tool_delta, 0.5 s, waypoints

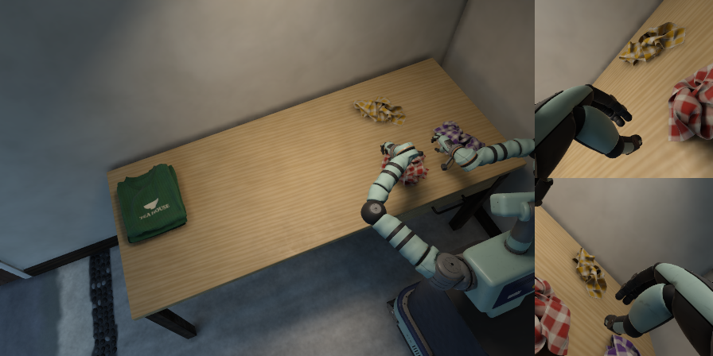R 605 1419 961, -13 89 44, -27 -46 85, 25, tips 13 21 104, 17 57 105, 3 60 105. L 404 1451 937, -2 100 4, 34 4 -94, 23, tips 13 -23 104, 18 -58 105, 3 -60 105. Base. Camera 2394, -8 86 50, 100 9 0

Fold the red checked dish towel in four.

R538446556465493510503t500498500i500503500m500499500 L507484580495500495506t500505501i500497501m500500501 B500500500
